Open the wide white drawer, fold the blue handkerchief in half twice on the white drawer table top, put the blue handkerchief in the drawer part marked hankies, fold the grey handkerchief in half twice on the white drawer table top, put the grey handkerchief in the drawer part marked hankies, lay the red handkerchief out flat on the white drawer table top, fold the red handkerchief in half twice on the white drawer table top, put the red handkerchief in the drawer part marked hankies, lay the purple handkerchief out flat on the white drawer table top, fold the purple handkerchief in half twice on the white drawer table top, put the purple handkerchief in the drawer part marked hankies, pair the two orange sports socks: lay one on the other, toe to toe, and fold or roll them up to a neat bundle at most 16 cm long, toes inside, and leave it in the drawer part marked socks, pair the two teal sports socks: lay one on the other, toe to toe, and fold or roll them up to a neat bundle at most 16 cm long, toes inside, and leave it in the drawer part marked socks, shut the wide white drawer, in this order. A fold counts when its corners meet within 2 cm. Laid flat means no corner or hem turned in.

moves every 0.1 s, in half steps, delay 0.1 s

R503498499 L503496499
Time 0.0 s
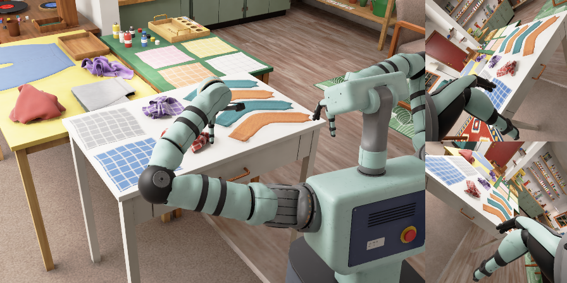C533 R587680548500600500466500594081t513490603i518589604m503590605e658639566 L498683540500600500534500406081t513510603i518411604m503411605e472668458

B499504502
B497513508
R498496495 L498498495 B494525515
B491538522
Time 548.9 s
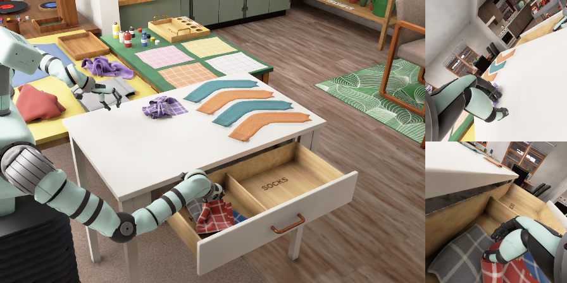C533 R502777573484596525583499556026t513520605i518558605m503559605e434741496 L405724651525596508408526470023t513478605i518443605m503443605e302673668

R482498500504500502500
R487498500504500502500
R489500499
hold
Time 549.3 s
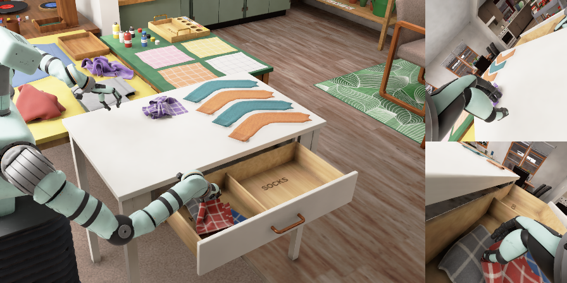C533 R499777573484595526582498557026t513520605i518558605m503559605e432743495 L405724651525596508408526470023t513478605i518443605m503443605e302673668

R496500498502500501500
hold
hold
hold
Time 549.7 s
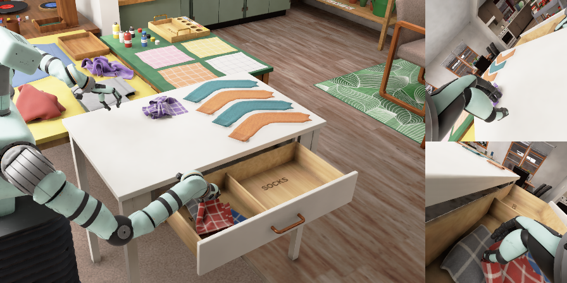C533 R499777573483595527582498557026t513520605i518558605m503559605e432743496 L405724651525596508408526470023t513478605i518443605m503443605e302673668

R495496497
R492492498e504494529
R491486500e503496530
R489482499500500500500e506492528
R490480497e509488522
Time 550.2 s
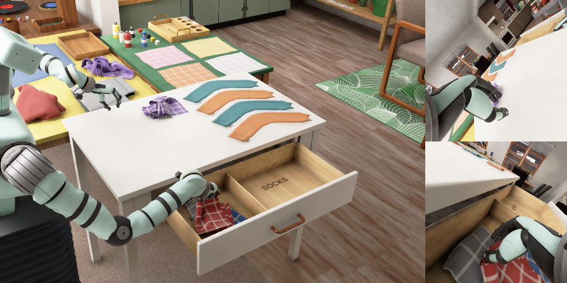C533 R498775574483595527582499557026t513520605i518558605m503559605e431744496 L405724651525596508408526470023t513478605i518443605m503443605e302673668

R493476496500498500500e513486520
R496474494500496500500
R498470490501496498500
R499468488499496497500
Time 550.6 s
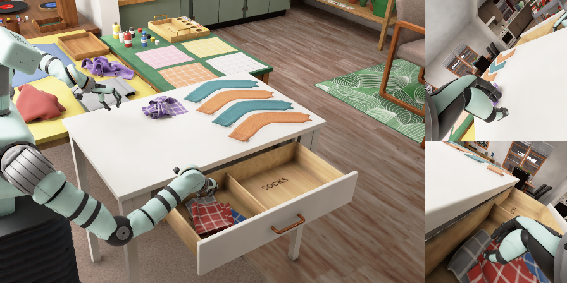C533 R497771573483595526582499558026t513520605i518558605m503559605e432743495 L405724651525596508408526470023t513478605i518443605m503443605e302673668

R498466486497496496500
R498466481496496494500
R499466475495498493500
R500466464495498493500
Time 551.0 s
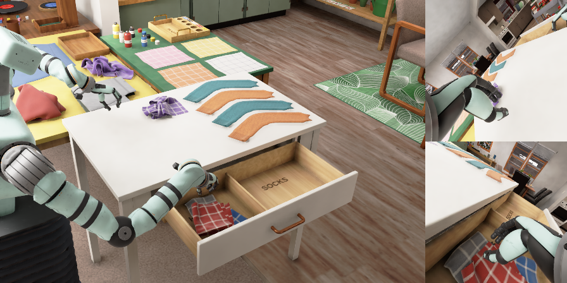C533 R497764571485596524580497560026t513520605i518558605m503559605e434741492 L405724651525596508408526470023t513478605i518443605m503443605e302673668

R502468461496498491500
R502474465496498494500
R500482473497498496500
R499490484
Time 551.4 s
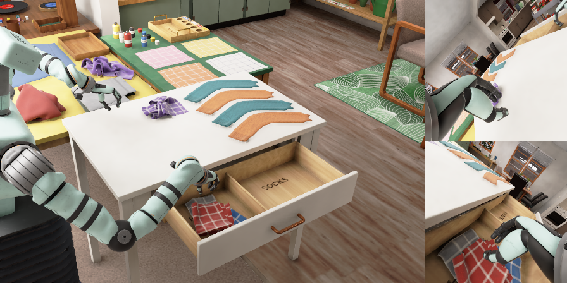C533 R498757563491597521579495561026t513520605i518558605m503559605e435738485 L405724650525596508408526470023t513478605i518443605m503443605e302673668

hold
R498500499
hold
hold
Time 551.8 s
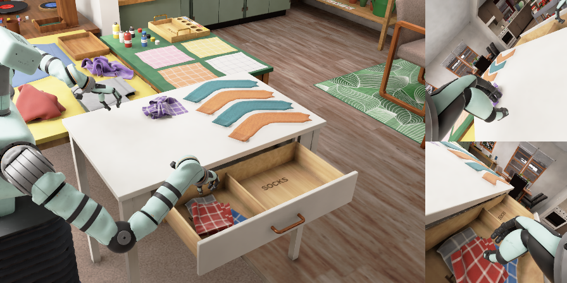C533 R498756562491598520578495562026t513520605i518558605m503559605e436738484 L405724651525596508408526470023t513478605i518443605m503443605e302673668

hold
R496502491498492499500
R496502487496484498500
R495506479496478500500
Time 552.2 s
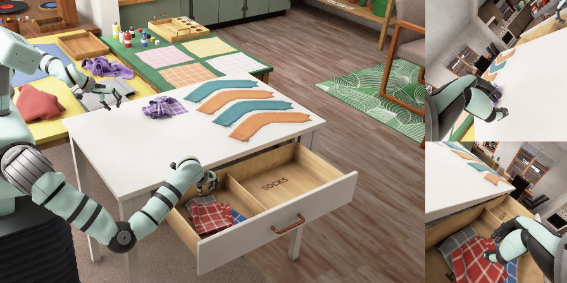C533 R498756561491598518576495565026t513520605i518558605m503559605e436737483 L405724651525596508408526470023t513478605i518443605m503443605e302673668

R492510476495472502500
R493514474495470502500
R492518476495468502500
R492520476495468502500
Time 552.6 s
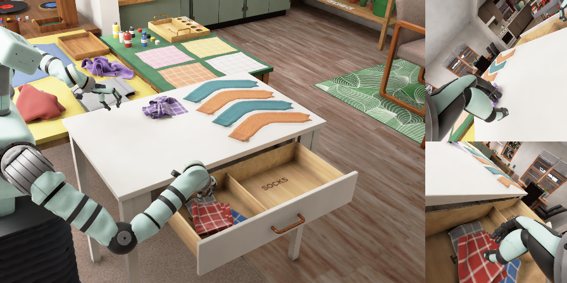C533 R497759555486598511557499582026t513520605i518558605m503559605e437734479 L405724650525596508408526470023t513478605i518443605m503443605e302673668

R494522477495468502500
R494524477495470502500
R492526476495470502500
R491526478495470502500
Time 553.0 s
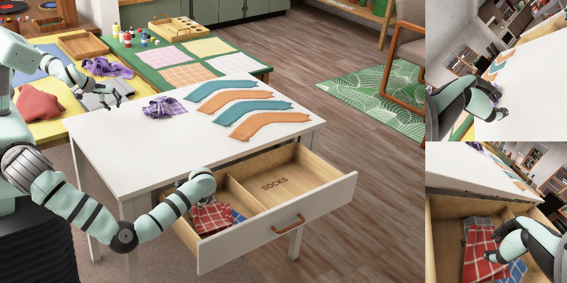C533 R496764551484599504539503592026t513520605i518558605m503559605e439732478 L405724650525596508408526470023t513478605i518443605m503443605e302673668

R493528479495470502500
R494534477495474502500
R493540474496480500500
R492542476497482501500
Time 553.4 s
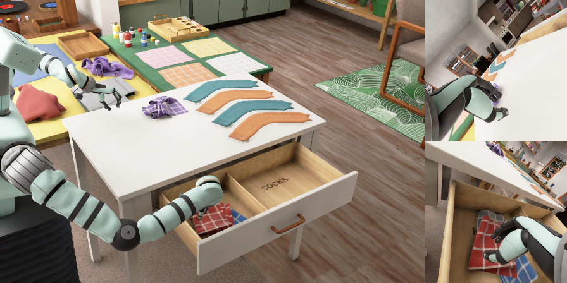C533 R495771546482598497519507598026t513520605i518558605m503559605e440730478 L405724650525596508408526470023t513478605i518443605m503443605e302673668

R492542480497484501500
R493540487497488501500
R494532495498492499500
R495526497
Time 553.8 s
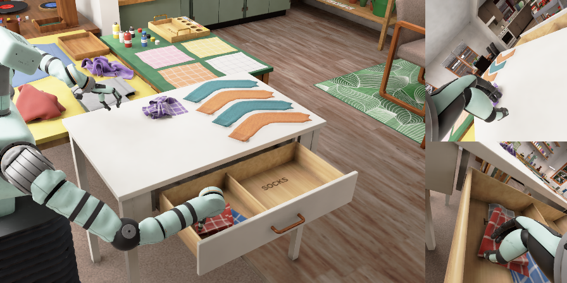C533 R494780542482598493508509599026t513520605i518558605m503559605e440730479 L405724650525596508408526470023t513478605i518443605m503443605e302673668

R495522497
R495516497
R496508498
R496504498
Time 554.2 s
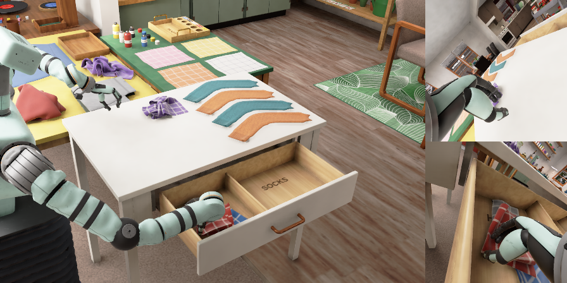C533 R494784542483598492507509599026t513520605i518558605m503559605e440732481 L405724650525596508408526470023t513478605i518443605m503443605e302673668

hold
Ri500501500
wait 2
R494502499504500497500
R494504499510500494500
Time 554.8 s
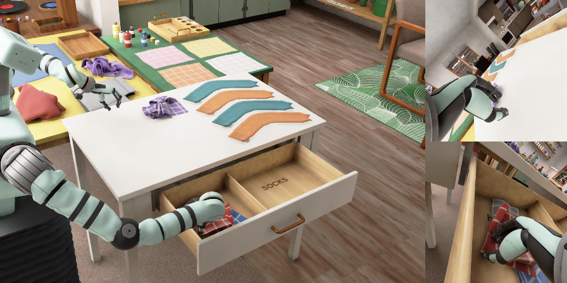C533 R494784542483598493507508599026t513520605i518558605m503558605e440732481 L405724650525596508408526470023t513478605i518443605m503443605e302673668

R495504497512500490500m500501501
R496504498512502490500
hold
Rm500502501
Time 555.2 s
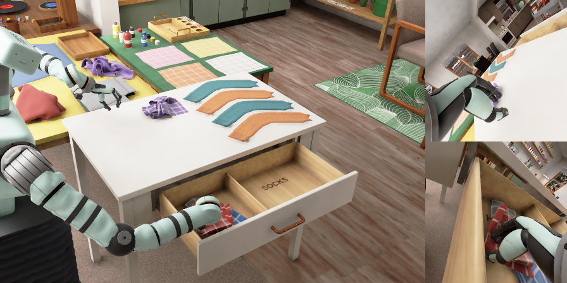C533 R494785543489599500507500600026t513520605i518558605m504557605e437735478 L405724650525596508408526470023t513478605i518443605m503443605e302673668

hold
Rm500503501
Ri500501500
R495504497
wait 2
Rm499503501
R495506497
Rm499504501
Rm500504502
hold
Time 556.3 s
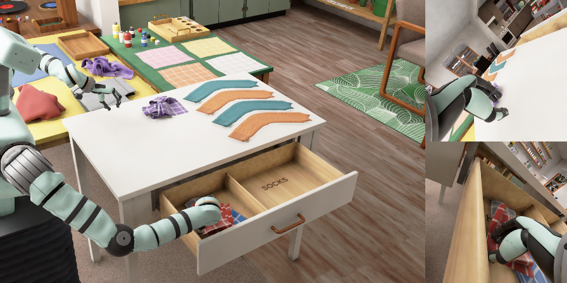C533 R494785543490599501508500600026t513520605i518559605m503558605e436735478 L405724650525596508408526470023t513478605i518443605m503443605e302673668

hold
Rt500502500m500503502
Rt500507500i500496501m500496501
Ri500496500
R496506498t500506500i500495500m500495500
Rt500506500i500493500m500495500
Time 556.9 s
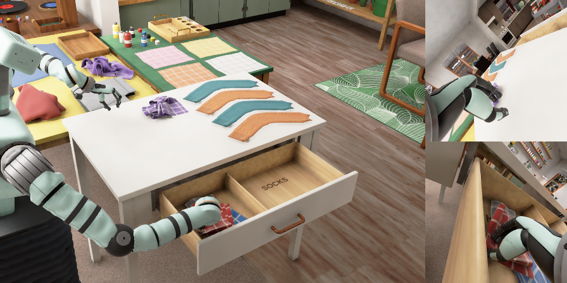C533 R494785543490599501507500600019t513524605i518556606m504555605e436735478 L405724651525596508408526470023t513478605i518443605m503443605e302673668

Rt500506500m500495500
R496504496t500506499i500494499m500496500
Rt500507499i500492499m500496500
R495506497t500507499m500496500
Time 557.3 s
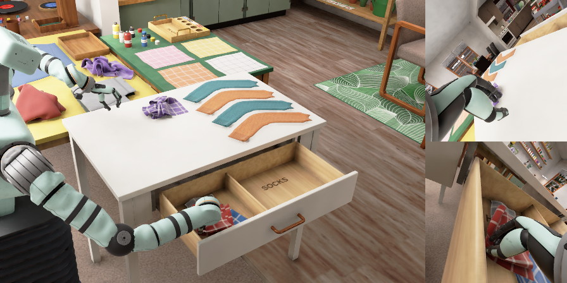C533 R494785543489599501507500600008t512530605i518550606m504550605e437735478 L405724651525596508408526470023t513478605i518443605m503443605e302673668

Ri500495500m500496501
Rt500506500i500495500m500496501
Ri500495499m500501500
R496506496i500494498m500502500
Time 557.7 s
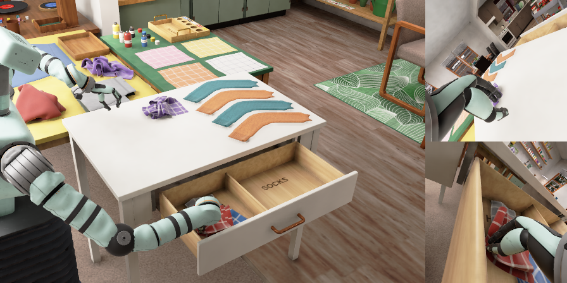C533 R494785543490599501507500600000t512533605i518544606m504546605e437735478 L405724651525596508408527470023t513478605i518443605m503443605e302673668

Rt501508497i499496498m500498499
Rt501515495i499491497m500494499
Rt502521492i498486495m500492498
hold
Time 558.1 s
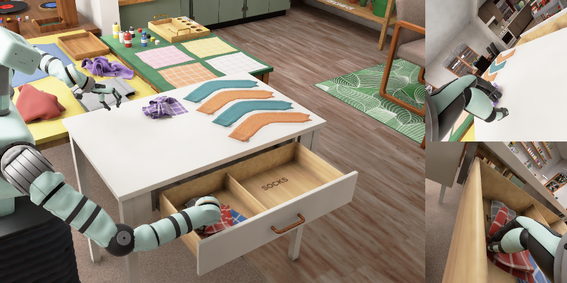C533 R494785543489599501508500600000t512535605i518544606m503545605e437735478 L405724650525596508408526470023t513478605i518443605m503443605e302673668

hold
hold
R496506496
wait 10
R496498498
R496496498
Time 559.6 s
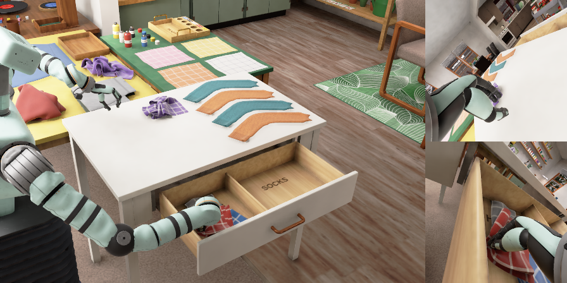C533 R494785543489599501507500600000t510542604i517541605m503543604e437735478 L405724651525596508408526470023t513478605i518443605m503443605e302673668

R498492499
R499484502
R499478502
R499480502
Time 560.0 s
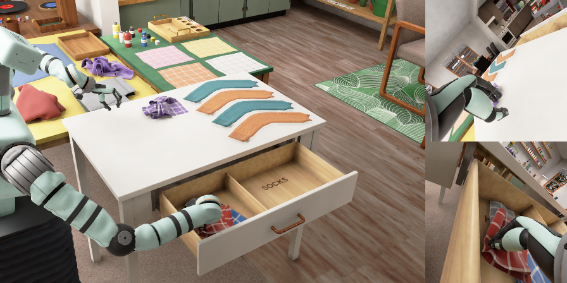C533 R495783543489599501508500600000t510542603i517541605m503543605e437734478 L405724650525596508408526470023t513478605i518443605m503443605e302673668

R500480504
R500480504
R500482504t503502499i500497499m501499500
R499484506t503501499
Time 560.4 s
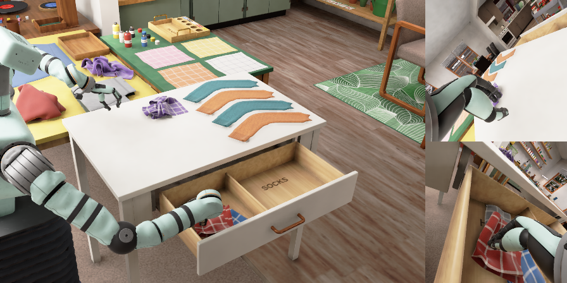C533 R496779544489599500508500600000t510542603i517541605m503543605e438732478 L405724650525596508408526470023t513478605i518443605m503443605e302673668

R500486504
R499490502i500497499
R497494501t502499500i501500500m499500500
Rt501498500m499501500
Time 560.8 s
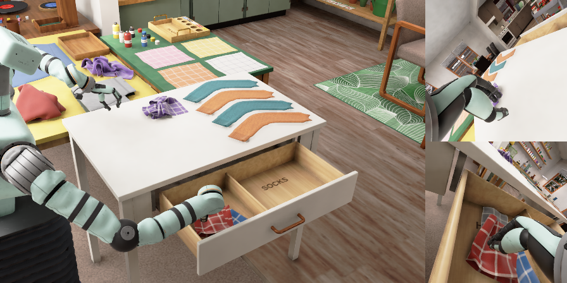C533 R496776546489599501508500600000t511540603i518541605m504543605e440731479 L405724650525596508408526470023t513478605i518443605m503443605e302673668

Ri500501500
Ri500501500
Ri500501500
Rt501500499
Ri501501501
Rt501501499m500499500
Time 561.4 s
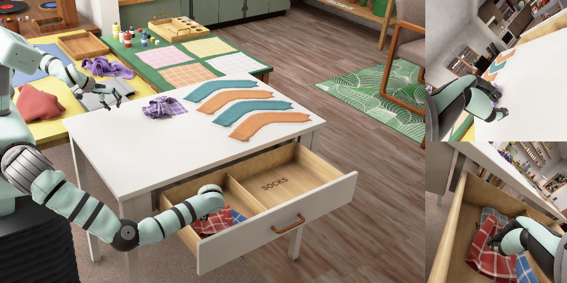C533 R496776546489599501508500600000t510538603i518539605m503544605e440731479 L405724650525596508408526470023t513478605i518443605m503443605e302673668

hold
R494502495501500498500t501497500i501504501m500502500
R492502489502498496500t500488501i501512502m499509500
R491502487504498497500t500482501i501516502m499514501
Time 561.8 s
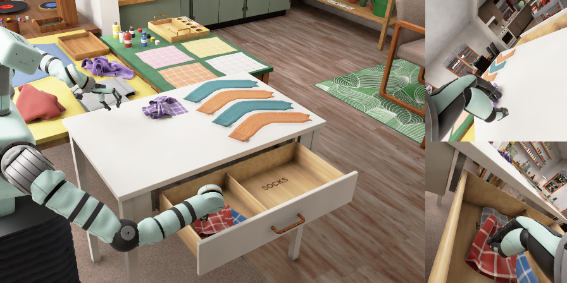C533 R496776545490600501507500600000t510537602i520542605m503545606e439731478 L405724650525596508408526470023t513478605i518443605m503443605e302673668

R491502487t500484501i501515501m501511500
R490504488503498499500t501491501i500509500
R492504489504498497500i498504499
R492504489i498501499
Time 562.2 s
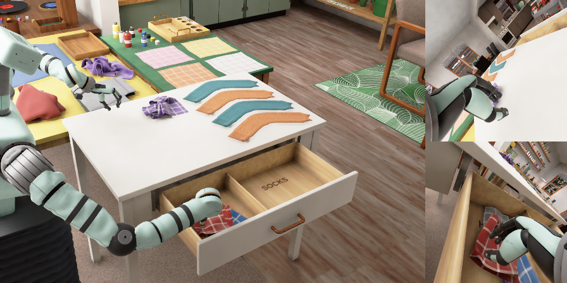C533 R495776543491600502506498600024t511521604i521558607m503557606e438732476 L405724650525596508408526470023t513478605i518443605m503443605e302673668

R492506489502498496500t501500500
R492506489502498496500
R492508489504498497500t501501500i499499499
R494508490504498497500
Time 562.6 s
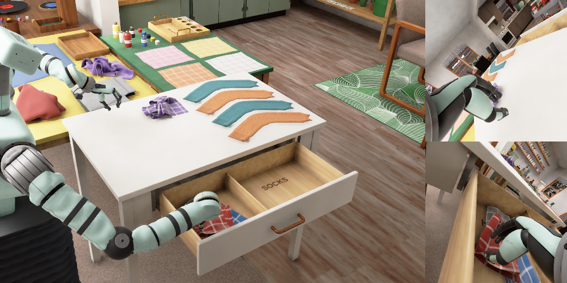C533 R494777541494600504504496600026t512520604i519559606m503558606e436733473 L405724650525596508408526470023t513478605i518443605m503443605e302673668

R495508493
R494510495501500498500
R494512495
R494510495
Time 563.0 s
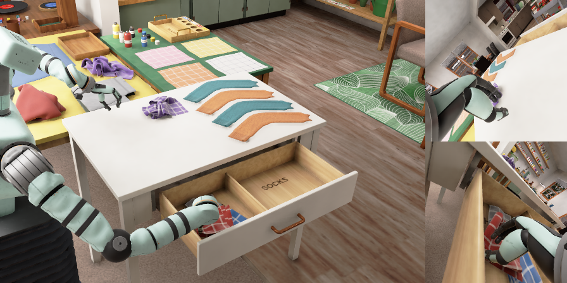C533 R494779540495600505503495600024t512521604i518558605m503558606e435734472 L405724650525596508408526470023t513478605i518443605m503443605e302673668

R494510495
R496510496
R497510496
R496510498
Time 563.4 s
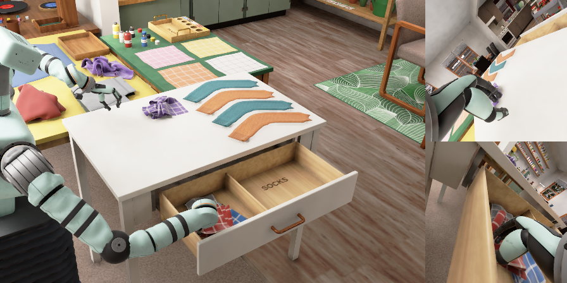C533 R494782539495600505503495600024t512521604i518558605m503558606e434735472 L405724650525596508408526470023t513478605i518443605m503443605e302673668

R496512498
R496512498
R496510498
R496506498
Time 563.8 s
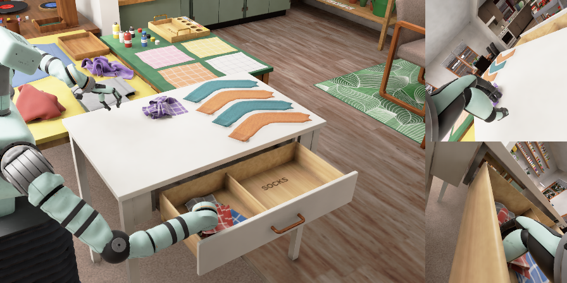C533 R494784539495600505503495600024t512521604i518558605m503558606e434736473 L405724650525596508408526470023t513478605i518443605m503443605e302673668

R494504499
hold
R496502498
hold
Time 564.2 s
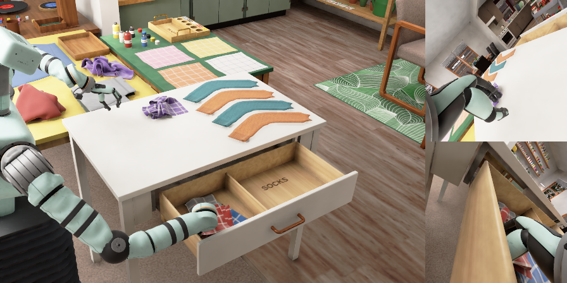C533 R494785539495600506503495600024t512521604i518557605m503558605e434736473 L405724650525596508408526470023t513478605i518443605m503443605e302673668

Rt501500501
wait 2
R496504500t500504500i500498500m500496500
R496504504t500506500i500497501m500495500
R495504506i500497501m500495500
R496504504t500507499i500496500m500495500
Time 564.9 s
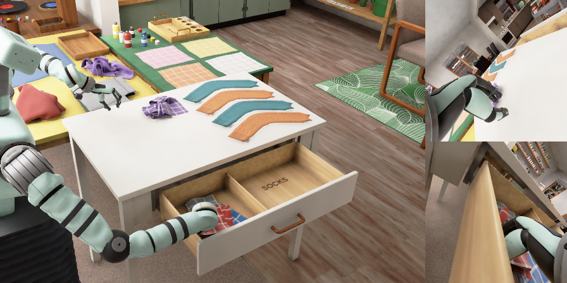C533 R494785540495600505503495600019t513523605i518555605m503554605e434736474 L405724650525596508408526470023t513478605i518443605m503443605e302673668

R496504504t500507500i500494500m500495500
R497504505i500494500m500495500
R496504504t500505500i500494500m500495500
R496504504t500507499i500494499m500495500
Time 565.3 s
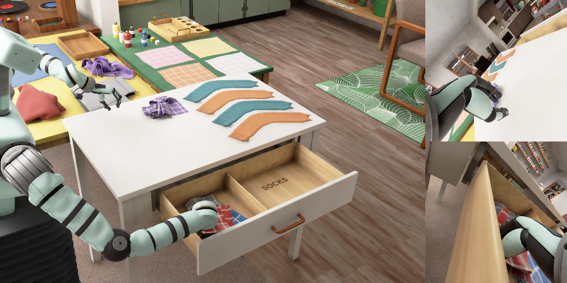C533 R494785541495600505503495600008t513528605i518549606m503549605e434736475 L405724650525596508408526470023t513478605i518443605m503443605e302673668

R496504504t500509499i500493500m500495500
R496504504i500494500m500495500
R496504503t500504499i500494499m500495500
Ri500494498m500494500
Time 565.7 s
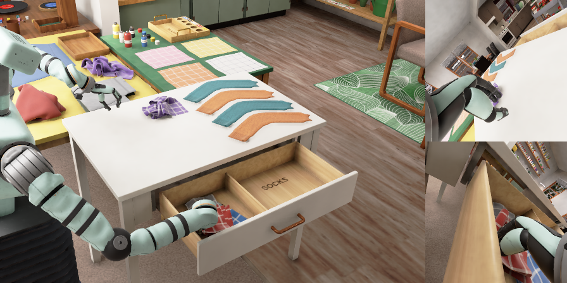C533 R494785543495600505503495600001t512530606i518544606m503544606e435736475 L405724650525596508408526470023t513478605i518443605m503443605e302673668

Rt500508498i500497499m500499499
Rt501516496i499494498m500498498
Rt502522493i498491496m501497497
Rt502524491i498488495m501494497
hold
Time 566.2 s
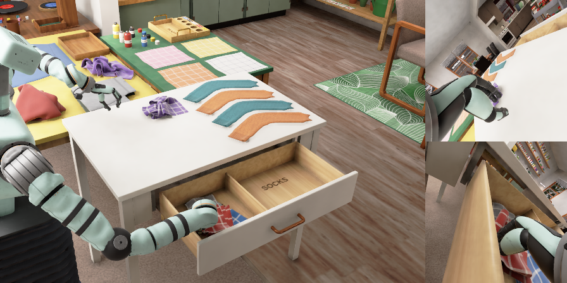C533 R494785543495600505503495600000t512531606i517541605m504543605e435736476 L405724650525596508408526470023t513478605i518443605m503443605e302673668

Rt503523491
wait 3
R496500498
R496496498
R498490499
